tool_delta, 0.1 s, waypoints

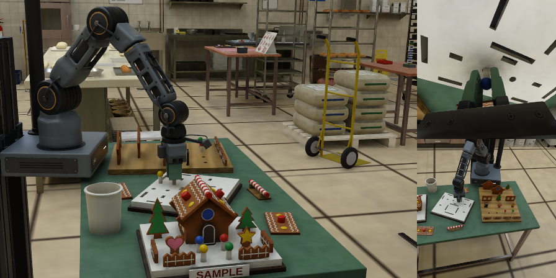R -96 499 1528, 1 100 0, 30 -1 -95, 17. Base. Camera 559, 0 25 97, 100 -1 0

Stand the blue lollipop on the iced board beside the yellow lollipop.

R500500506500500501496 B501500499
